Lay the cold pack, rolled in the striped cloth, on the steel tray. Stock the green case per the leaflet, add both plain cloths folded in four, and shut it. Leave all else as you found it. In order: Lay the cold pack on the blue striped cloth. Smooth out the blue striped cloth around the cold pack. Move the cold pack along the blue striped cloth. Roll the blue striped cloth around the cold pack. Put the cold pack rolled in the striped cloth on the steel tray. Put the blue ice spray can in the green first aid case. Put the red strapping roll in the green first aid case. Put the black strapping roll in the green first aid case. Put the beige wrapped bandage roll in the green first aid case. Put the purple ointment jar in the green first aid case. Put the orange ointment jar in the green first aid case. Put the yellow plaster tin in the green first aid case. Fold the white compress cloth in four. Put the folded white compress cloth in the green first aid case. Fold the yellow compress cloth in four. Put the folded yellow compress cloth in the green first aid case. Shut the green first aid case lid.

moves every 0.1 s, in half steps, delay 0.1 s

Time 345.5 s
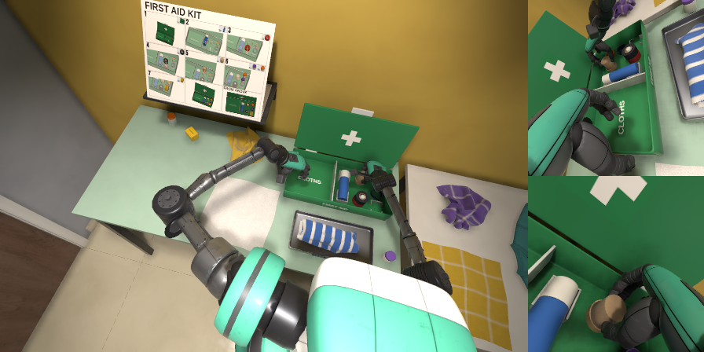C560 R621741390504599512531488594033t515522624i523570625m506569625r490543556l478542551e623688277 L539717373500600500402500480061t515491625i524415625m507416626r490460566l478461559e447669321

R499498498t501508498i500496499m500497499
Rt500499500i500501500m500501500
hold
Rt500499500i500502500m500502500
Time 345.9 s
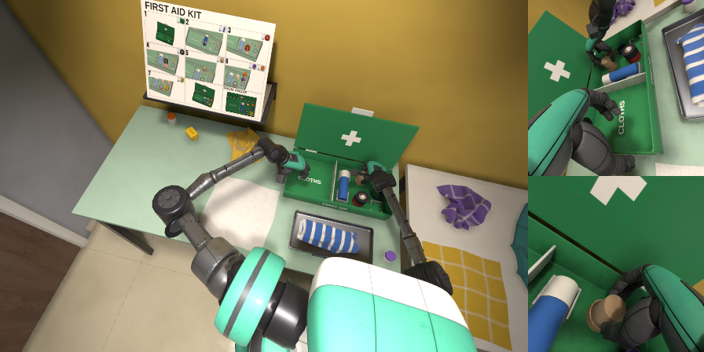C560 R621741390504599512531488594036t515520625i524572625m506571625r490543556l478542551e623688277 L539717373500600500402500480061t515491625i524415625m507416626r490460566l478461559e447669321

Rt500498500i500502500m500502500
Rt500496500i500504500m500504500
Rt500495500i500506500m500507500r500498504l501498502
Rl501497503
Rt500499500i500502500r500498507l500499504
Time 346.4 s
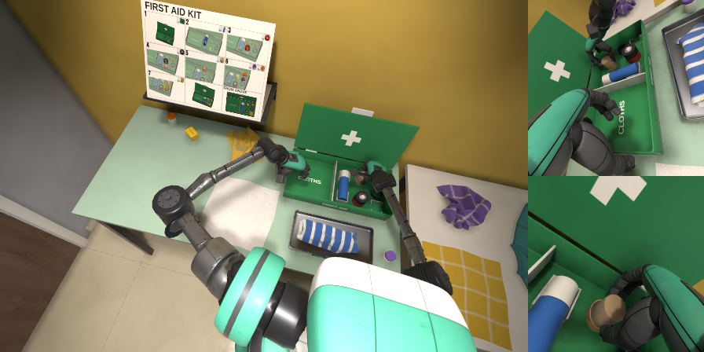C560 R621741390504599512531488594044t515517625i524576625m506575626r490543556l478541551e623688277 L539717373500600500402500480061t515491625i524415625m507416626r490460566l478461559e447669321

R500498500r500499504l500499503
R500494500l500500502
R500490500r500500502l500500502
R500482500501502497500
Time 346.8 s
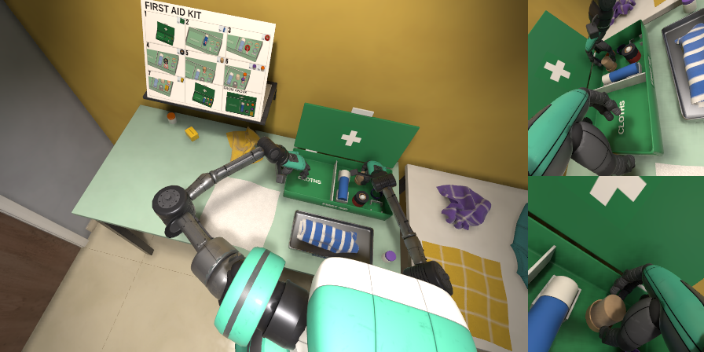C560 R621741390504599512531488594048t515515625i524578625m506578625r490541562l478539556e623688277 L539717373500600500402500480061t515491625i524415625m507416626r490460566l478461559e447669321

R500474500r500500502l501500502
R500468500500500500500r500500502
R502470499l500500502
R502476499l500500502
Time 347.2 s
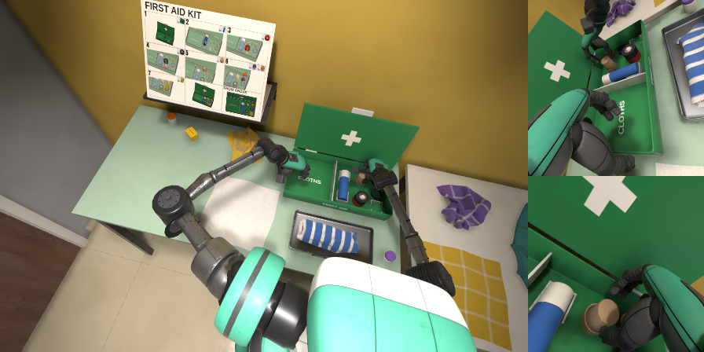C560 R621735390504599512532487594048t515515625i524578625m506579625r490541565l479539558e625686276 L539717373500600500402500480061t515491625i524415625m507416626r490460566l478461559e447669321

R500486500r500499501
R500492500
hold
hold
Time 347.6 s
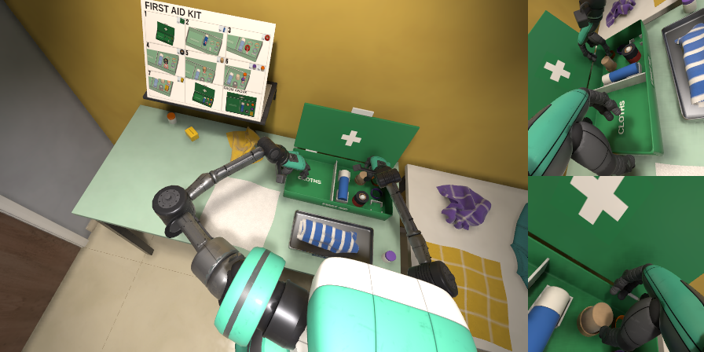C560 R622733390504599512532487594048t515515625i524578625m506579625r490540566l479539560e625686276 L539717373500600500402500480061t515491625i524415625m507416626r490460566l478461559e447669321

hold
R498490494t500495500i500506500m500505500
R500478487498498501500t500493500i500508500m500507500
R502464474
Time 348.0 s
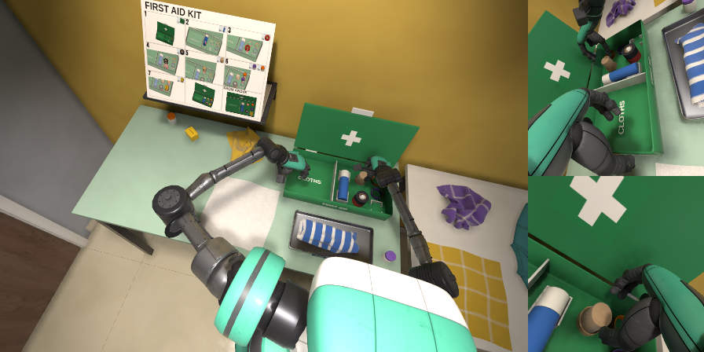C560 R621730389504599512531488594056t515512625i524583626m506582625r490540566l479539560e627686276 L539717373500600500402500480061t515491625i524415625m507416626r490460566l478461559e447669321

R506456460496496501500i500503500
R508464449496496501500
R512478441496496501500
R514488434494498502500
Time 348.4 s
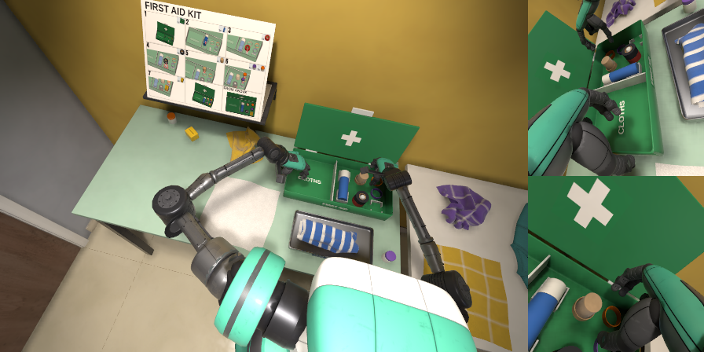C560 R623724380503599510530489595062t515509625i524586626m506585625r490540566l479539560e634687271 L539717373500600500402500480061t515491625i524415625m507416626r490460566l478461559e447669321

R517490431494498502500e548508448
R520494426e551506443
R521496422496498501500
R520496420494498502500
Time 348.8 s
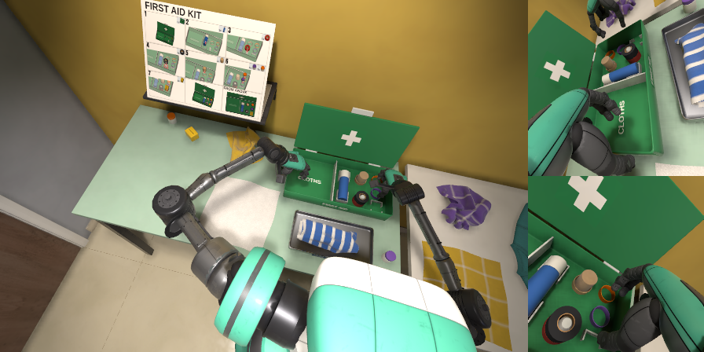C560 R627722363503600508528492596062t515509625i524586626m506585625r490540566l479539560e647690256 L539717373500600500402500480061t515491625i524415625m507416626r490460566l478461559e447669321

R519496422494498502500
R515498424494498502500
R513502424496496501500
R513502424496498501500
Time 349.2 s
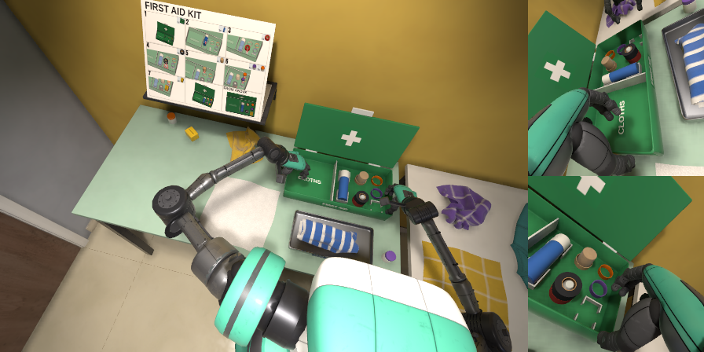C560 R630721349502600506527494596062t515509625i524586626m506585625r490540566l479539560e652691246 L539717373500600500402500480061t515491625i524415625m507416626r490460566l478461559e447669321

R510504423494498502500
R508506422494498502500
R508508422494498502500
R507510424496498501500
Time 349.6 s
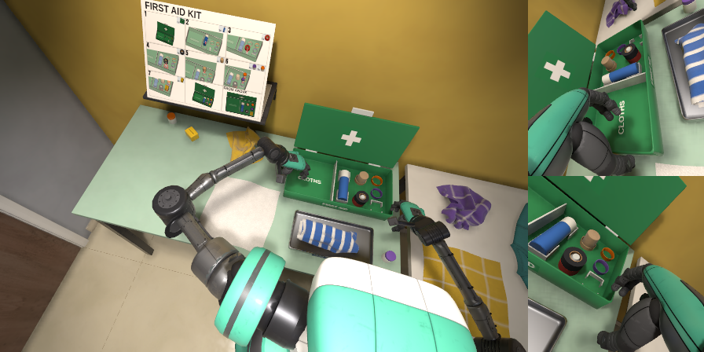C560 R632722330501600503525497597062t515509625i524586626m506585625r490540566l479539560e659689228 L539717373500600500402500480061t515491625i524415625m507416626r490460566l478461559e447669321

R505512427496498501500e519472431
R501514432494498502500
R498516437494498502500
R496530444
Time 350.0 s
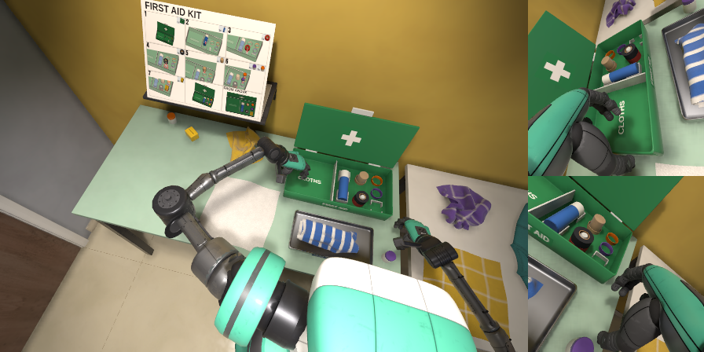C560 R633725316500600501524499597062t515509625i524586626m506585625r490540566l479539560e662683214 L539717373500600500402500480061t515491625i524415625m507416626r490460566l478461559e447669321

R496544451
R496540463
R499528477
R499514492
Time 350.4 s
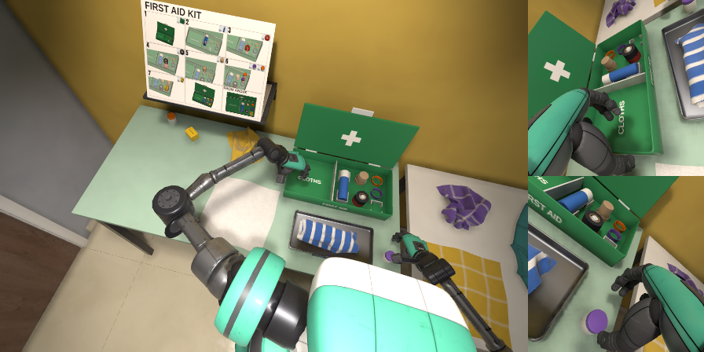C560 R632732308500600500524500597062t515509625i524586626m506585625r490540566l479539560e662681206 L539717373500600500402500480061t515491625i524415625m507416626r490460566l478461559e447669321

hold
hold
R500500500
hold
R499504498
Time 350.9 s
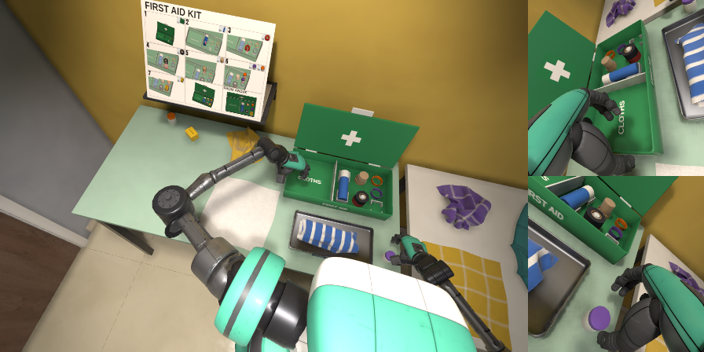C560 R632733308500600500524500597062t515509625i524586626m506585625r490540566l479539560e662681206 L539717373500600500402500480061t515491625i524415625m507416626r490460566l478461559e447669321

R499510498
R499520498500498500500
R499528498
R501532497
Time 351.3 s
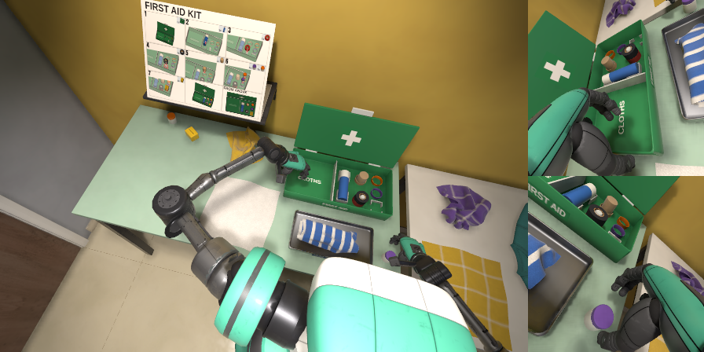C560 R632737307500600500523500597062t515509625i524586626m506585625r490540566l479539560e662682205 L539717373500600500402500480061t515491625i524415625m507416626r490460566l478461559e447669321

R500530500
R500522500
R500514500
hold
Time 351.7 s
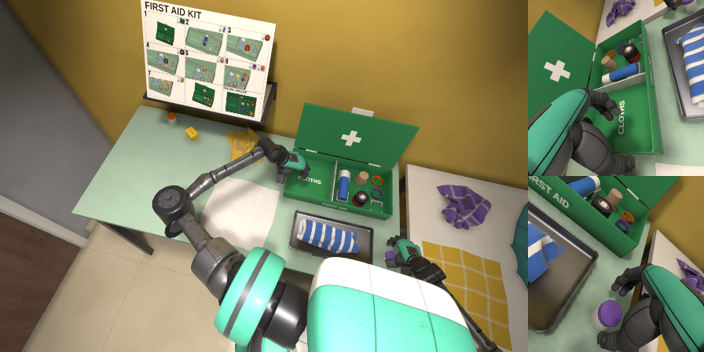C560 R632742307500600500523500597062t515509625i524586626m506585625r490540566l479539560e661684205 L539717373500600500402500480061t515491625i524415625m507416626r490460566l478461559e447669321

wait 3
Rt500503500i500498500m500497500
Rt500508500i500492500m500492500
Rt500512500i500488500m500488500
Rt500511500i500488500m500488500
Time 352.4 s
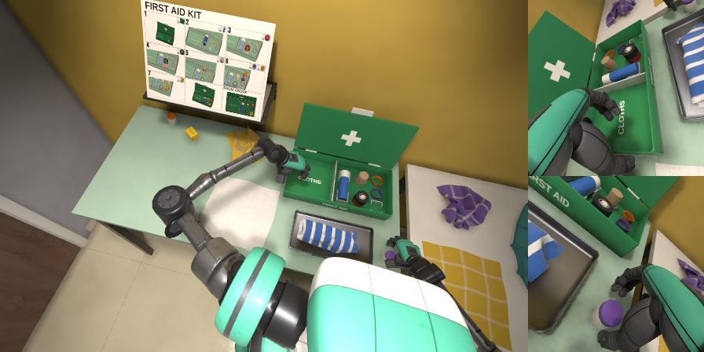C560 R632742307500600500523500597056t515511625i524583626m506582626r490540566l479539560e661684205 L539717373500600500402500480061t515491625i524415625m507416626r490460566l478461559e447669321

Rt500510500i500488500m500488500
Rt500510500i500494500m500495500
Rt500503500i500494500m500494500
Rt501503499i500498499m500497499
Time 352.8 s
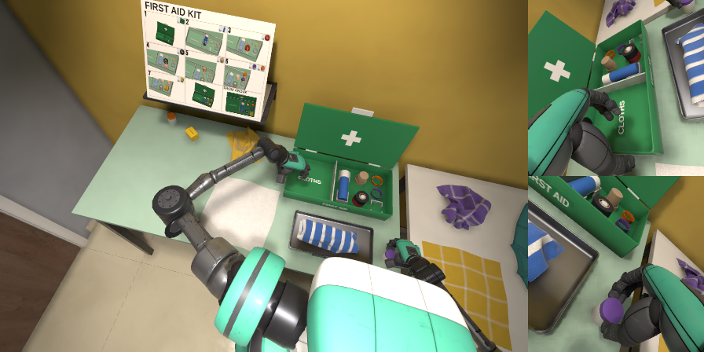C560 R632742307500600500523500597032t515522625i524570626m506570626r490540566l479539560e661684205 L539717373500600500402500480061t515491625i524415625m507416626r490460566l478461559e447669321

Rt501509497i499494498m500494497r500500498l500500498
Rt502517495i499493497m500493496r500500497l501500497
Rt501518495i499493498
Rt501518496i499492499m500492498r500500497l501501497
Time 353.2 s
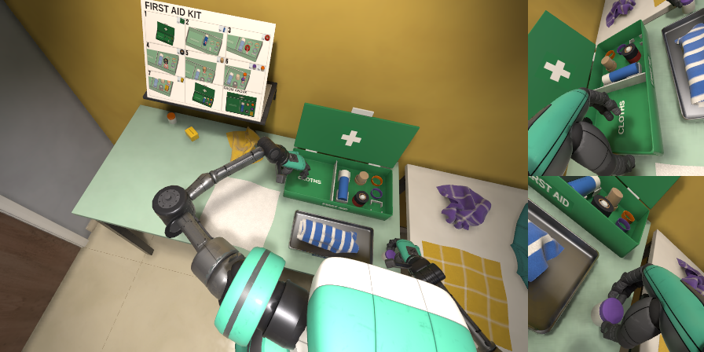C560 R632742307500600500523500597031t515522624i524568625m506568625r490540565l479539558e661684205 L539717373500600500402500480061t515491625i524415625m507416626r490460566l478461559e447669321

Ri499491498r500500497
Rl500500498
Rm499491497r500500497l500500498
hold
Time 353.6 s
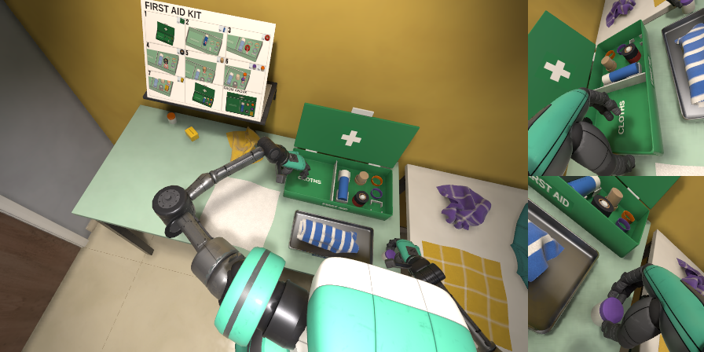C560 R632742307500600500523500597030t515523624i524568625m507568625r491540561l479540555e661684205 L539717373500600500402500480061t515491625i524415625m507416626r490460566l478461559e447669321

Rr500500497l500501498
hold
hold
Rr499501499l500501498
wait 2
R500488500r500502499
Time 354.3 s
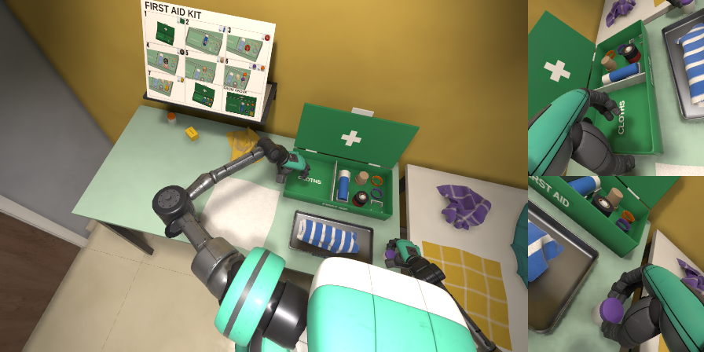C560 R632742307500600500523500597030t515523624i524568625m506568625r490540557l478541551e661684205 L539717373500600500402500480061t515491625i524415625m507416626r490460566l478461559e447669321

R500474500
R499452503
R499438504500502500500
R501430516
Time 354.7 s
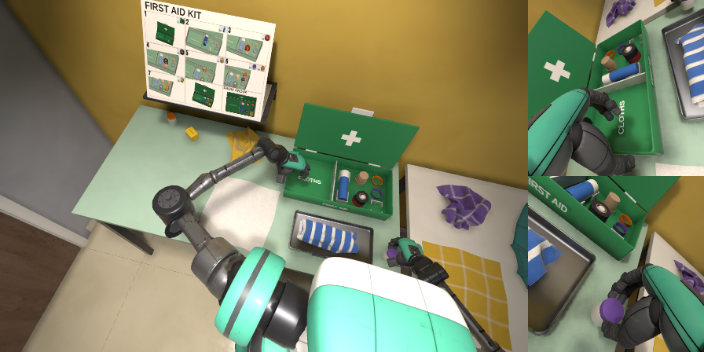C560 R632737307500600500523500597030t515523624i524568625m506568625r490542556l478542551e662682206 L539717373500600500402500480061t515491625i524415625m507416626r490460566l478461559e447669321

R501434529
R501442548
R503454560e498514564
R503470566
